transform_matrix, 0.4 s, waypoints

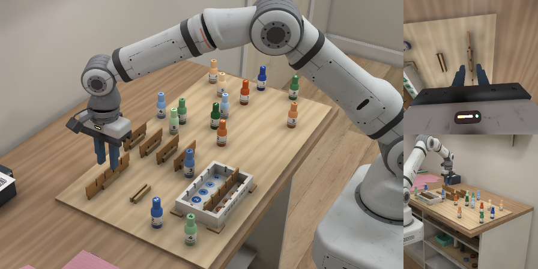R 633 317 72, 0 0 -100, 100 5 0, 26. Camera -103 1093 894, 43 -69 -58, -84 -55 3
matrix: -0.046 0.999 -0.005 0.633 0.999 0.046 0.003 0.317 0.004 -0.005 -1.000 0.072; gripper: 0.026

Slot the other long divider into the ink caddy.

matrix: -0.046 0.999 -0.005 0.632 0.999 0.046 0.003 0.318 0.004 -0.005 -1.000 0.046
